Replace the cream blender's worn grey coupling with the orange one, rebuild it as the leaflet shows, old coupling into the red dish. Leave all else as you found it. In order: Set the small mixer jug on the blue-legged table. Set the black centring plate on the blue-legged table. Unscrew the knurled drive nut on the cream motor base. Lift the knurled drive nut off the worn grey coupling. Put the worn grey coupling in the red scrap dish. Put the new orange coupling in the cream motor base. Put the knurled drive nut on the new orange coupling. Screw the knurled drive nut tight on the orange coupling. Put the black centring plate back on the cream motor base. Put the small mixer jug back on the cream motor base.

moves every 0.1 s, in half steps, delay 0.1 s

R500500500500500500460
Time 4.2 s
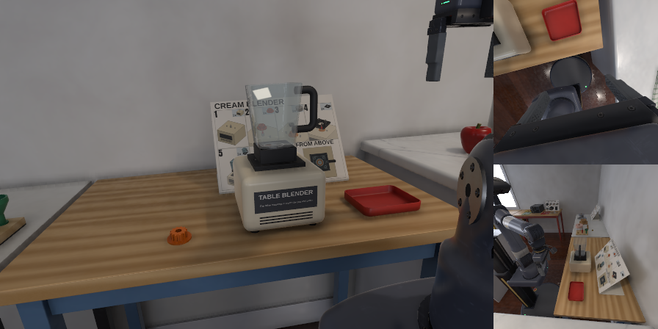C517 R591503379500600500598500519110e560436301

R498500502500498500460
R494498506500494500460
R483496513500486500460
R472496522500478502460
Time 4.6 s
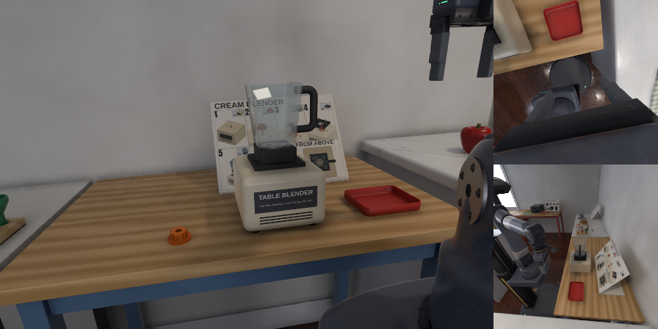C517 R589503380500600500597500525081e560436301

R466494530500472502500
R462492531500466500500
R457492533500464500500
R455492535500464500500
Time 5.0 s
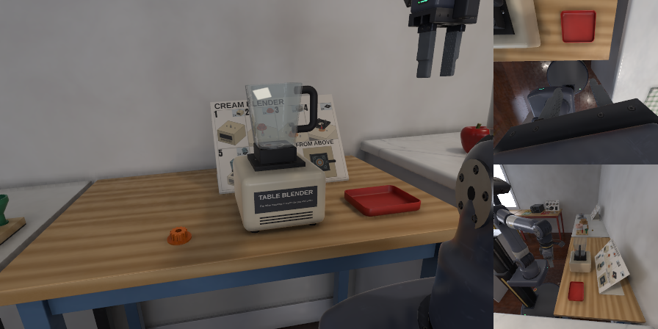C517 R582502386500600500589500545051e562435303

R457492533500466500500
R457492533502466502500
R457492535502464502500
R457492535500464500500
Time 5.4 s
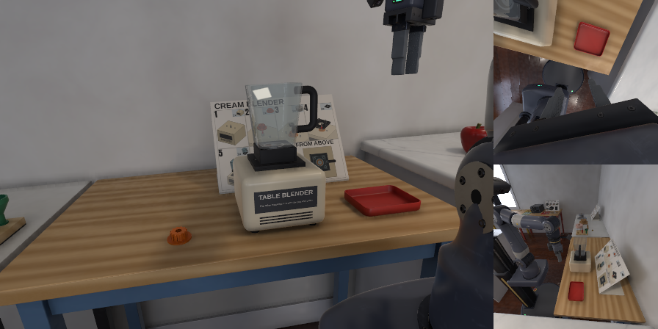C517 R571500394500600500572500570050e563435310

R457492535500464500500
R457492535500464502500
R457492533500464502500
R457492533500464500500
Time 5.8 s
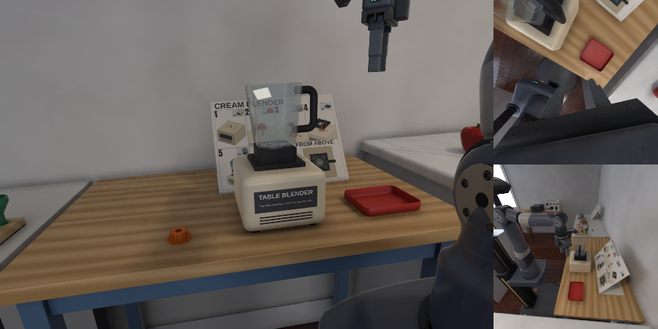C517 R561498402500600499550500587050e563436317

R457492533502466500500
R457492535502466500500
R457492533500464502500
R455492535500464502500
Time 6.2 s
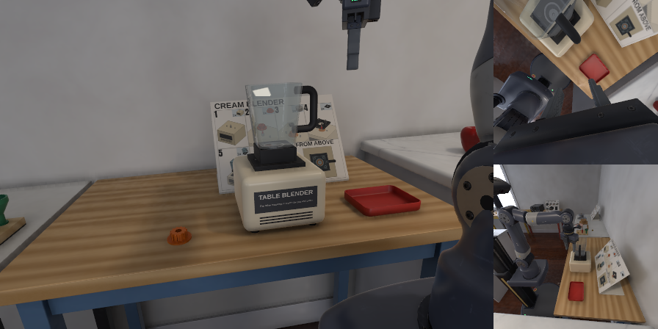C517 R552497409501600500528500596050e562436323

R457492535500466500500
R457492533500464500500
R460492531502466500500
R464492527502470502500
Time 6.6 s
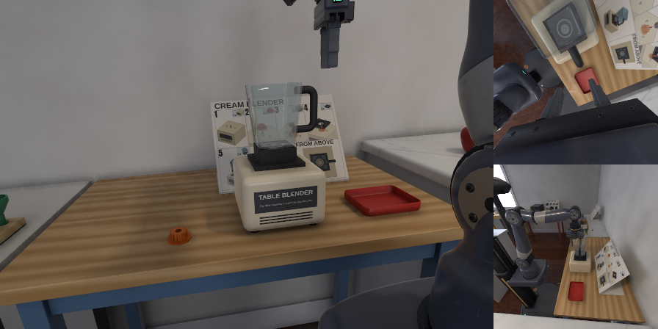C517 R541495417501600500498500600050e558439334

R472494520500478502500
R483496515500484500500
R491498507
hold
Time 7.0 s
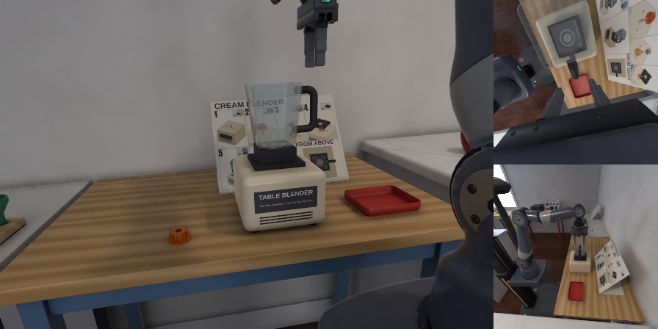C517 R536494420500600500485500599050e556440338

hold
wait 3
R504498498
hold
hold
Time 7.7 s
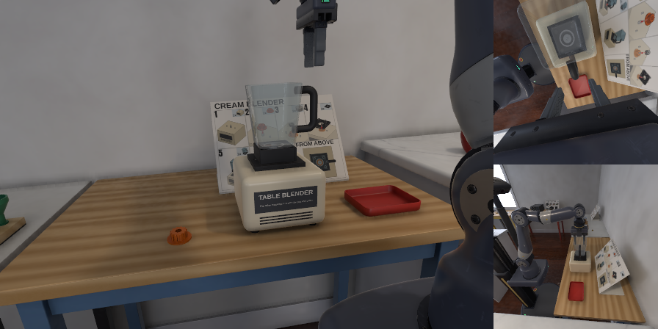C517 R536494420500600500486500599050e557440338

R500500498500498500492
R500510498
R500524498
R498542498
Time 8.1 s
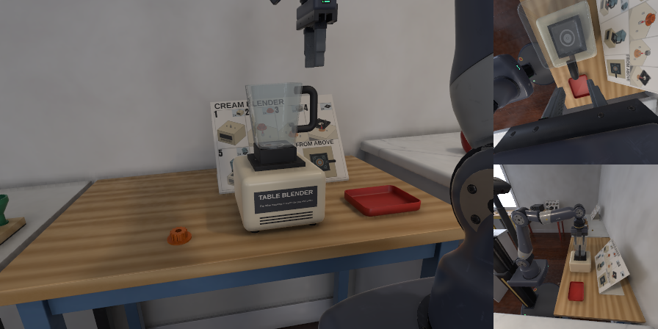C517 R536496420500600500485500599042e557440338

R498556498
R500560498
R500558498
R500558498
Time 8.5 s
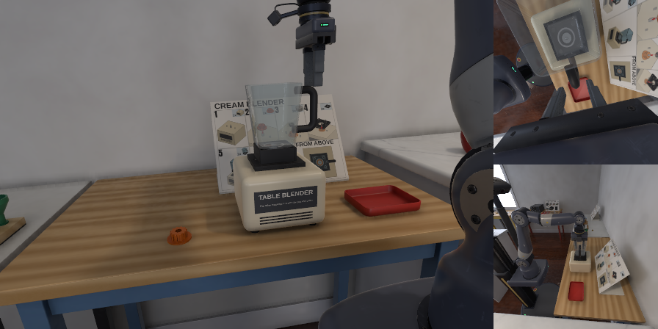C517 R536508420500600500485500599042e556440338

R502556498
R502544498
R502530498
R500516498
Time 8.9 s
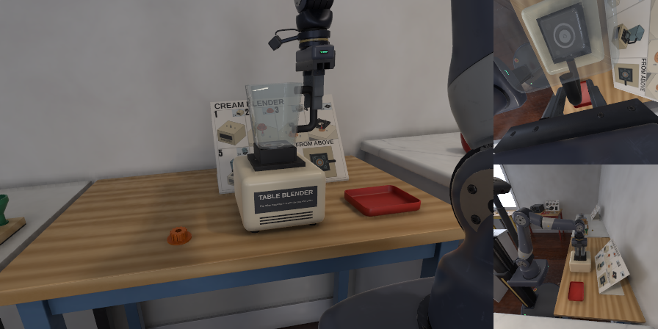C517 R536519420500600500485500599042e556441340

hold
hold
R502498500500502500460
R502498500500502500460
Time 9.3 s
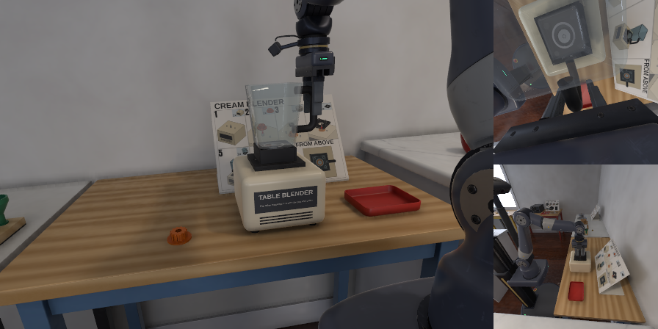C517 R536521420500600500485500599042e556441340

R502500498500500500460
hold
hold
hold
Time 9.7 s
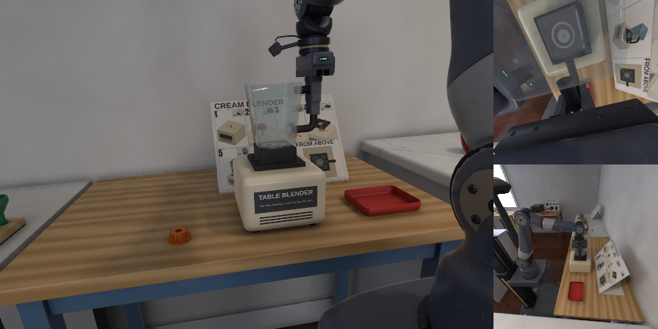C517 R536521420500600500485500599018e556441340

R502496498
R502488500
R500474500
R500458498
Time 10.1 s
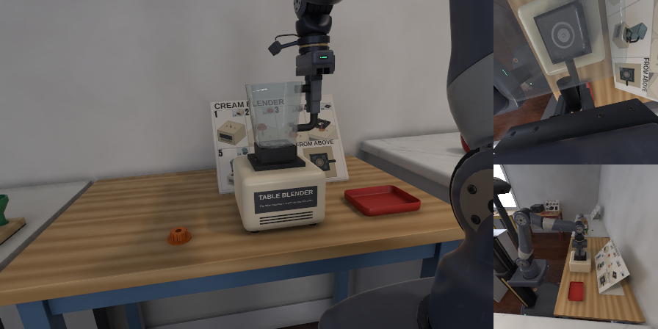C517 R536518420501600500485500599018e556441340

R500446498500500504500
R500452498
R502468498
R502484498
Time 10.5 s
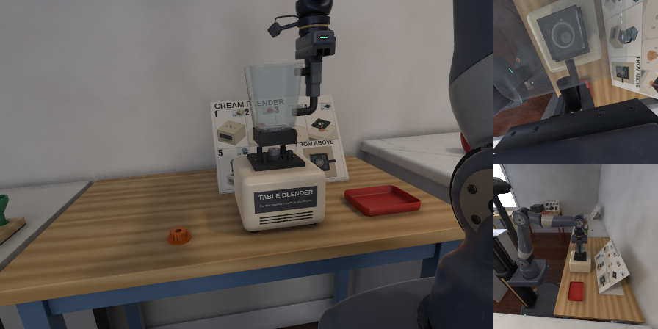C517 R536509420501600500485500599018e556440338

hold
R500496500
hold
R498496498
R490494499
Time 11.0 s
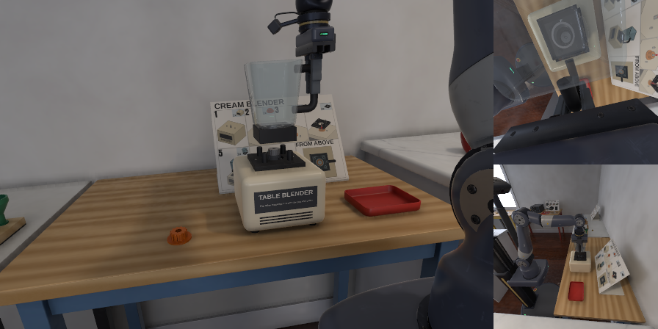C517 R536509420501600500485500599018e556440338

R478492502
R453494509
R433496511500500504500
R415496514
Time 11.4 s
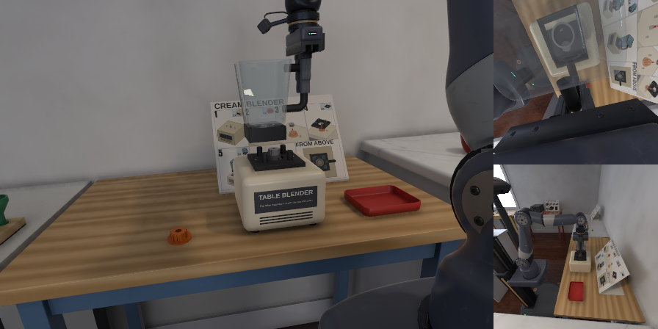C517 R526508422500600500486500599018e553442341

R404498517
R402508517
R406518517
R411532515
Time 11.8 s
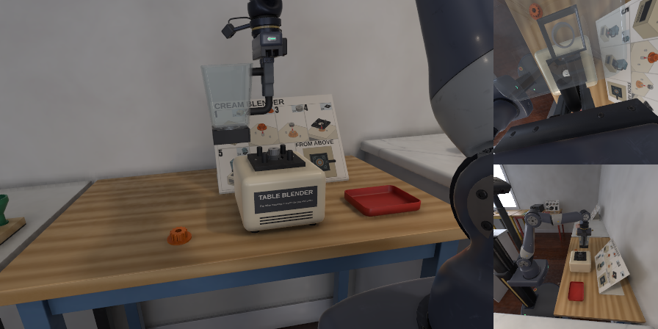C517 R507510425500600500486500599018e546445347

R415544516
R421554514
R425560512
R429562513
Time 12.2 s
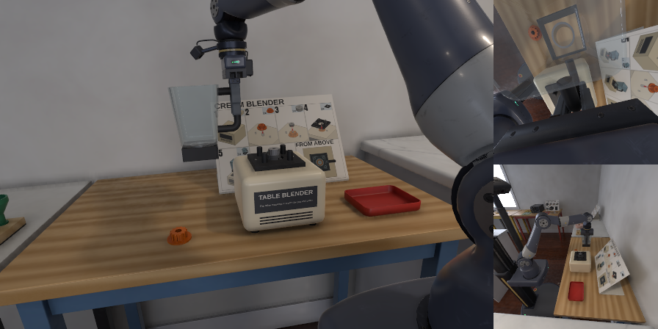C517 R486523428500600500486500599018e532455357

R431562511
R431564513
R433562513
R437558509
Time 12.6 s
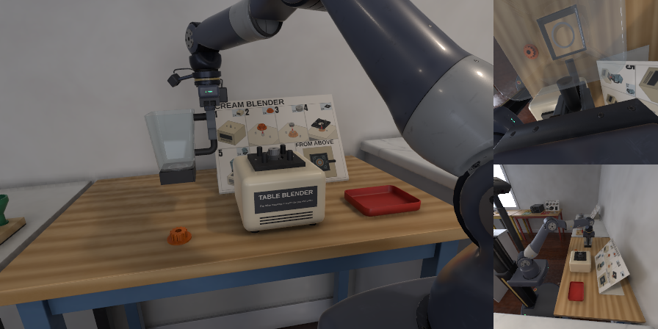C517 R472536431500600500486500599018e524464363

R447548508
R461532507
R478518504
R492506499
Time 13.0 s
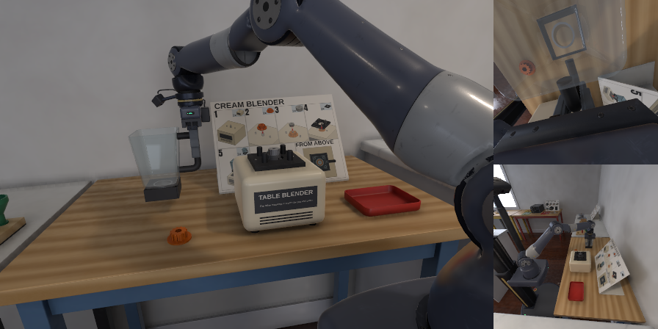C517 R461547432500600500486500599018e515476368

hold
hold
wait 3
R502494500
R500492500
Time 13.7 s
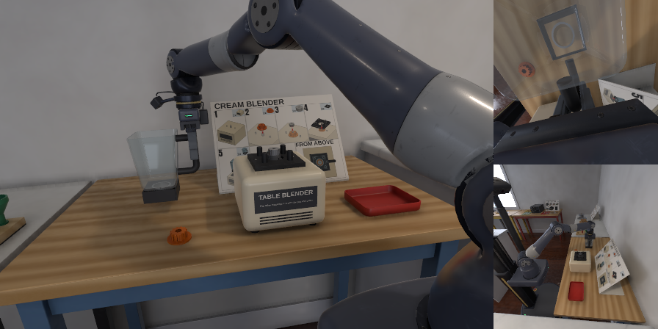C517 R461547432500600500485500599018e515476368

hold
hold
hold
R502506498
R502518498
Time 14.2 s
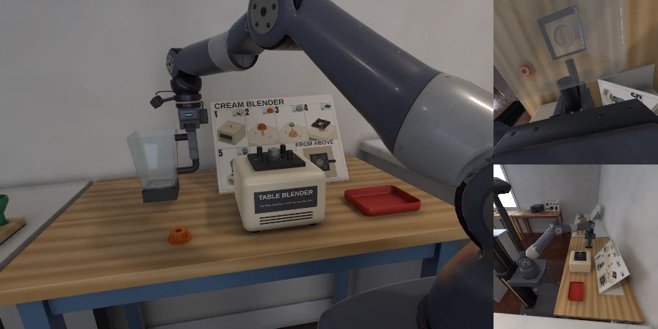C517 R460547433500600500485500599018e515476368

R502530498
R502538498
R502532498
R502522498500500500524
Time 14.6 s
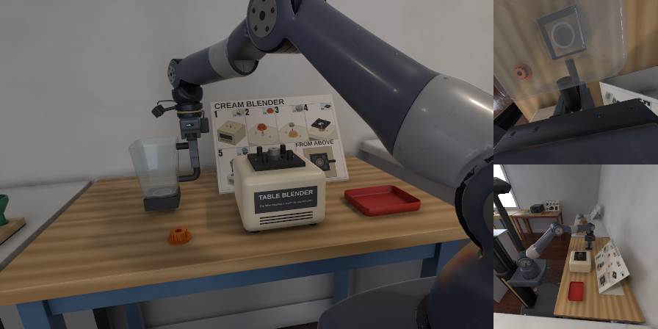C517 R461555433500600500485500599018e514478369

hold
hold
R502498498
hold
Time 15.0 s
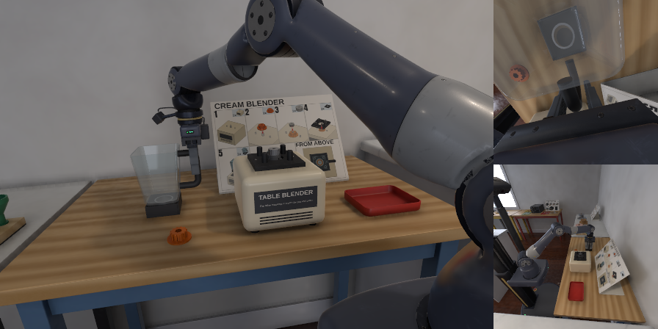C517 R461557432500600500486500599041e514479369

hold
hold
hold
R502486498
R502470498
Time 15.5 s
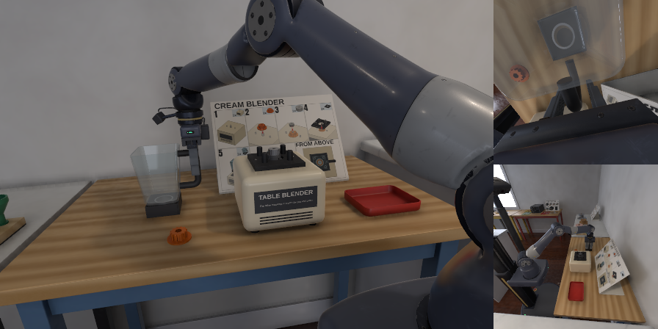C517 R460556432500600500485500599042e514478369

R502448498
R502432498
R502432498
R504440498500502500540
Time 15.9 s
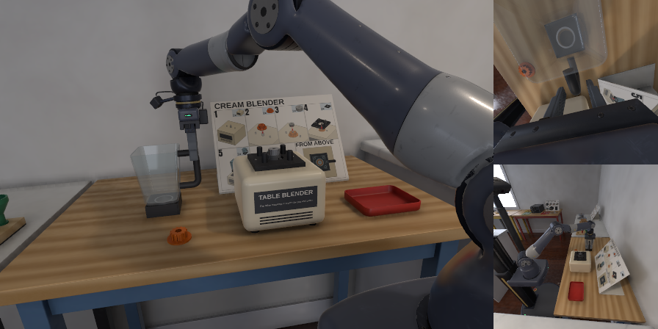C517 R460544432500600500486500599042e515476368

R510452497500510500540
R521458494500520500540
R545472485500526500540
R570484475500532500540
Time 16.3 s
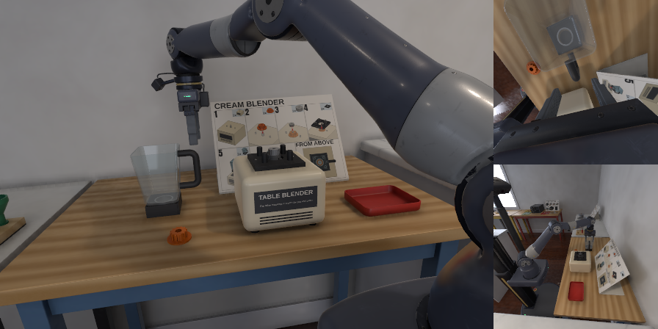C517 R463536432500600500496500600066e517473367

R587494468500536500539
R593496467500536500500
R595496469500536500500
R591496469500536500500
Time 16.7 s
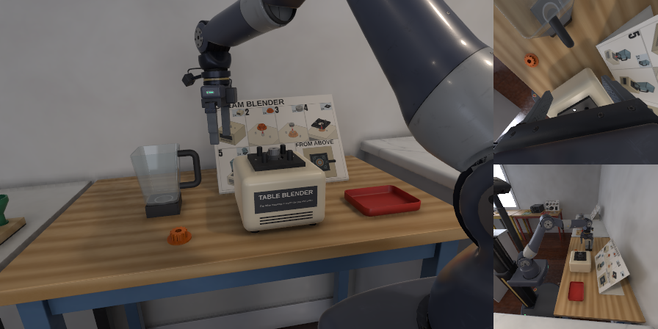C517 R485534425500600500526500597107e532455357

R591496469500534500500
R591496469498534498500
R584498472498534498500
R574498475500530500500
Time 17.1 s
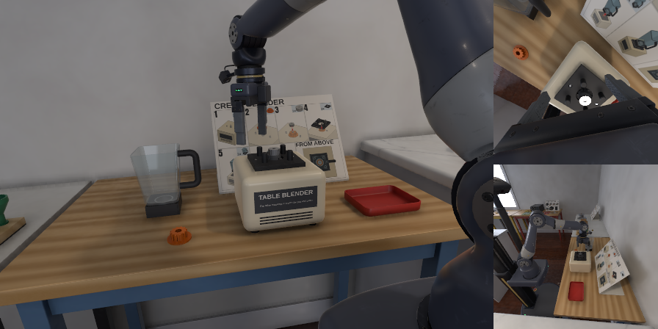C517 R504534419500600500551500586110e543447349

R552498482500520500500
R533498486500512500500
R517500493
hold
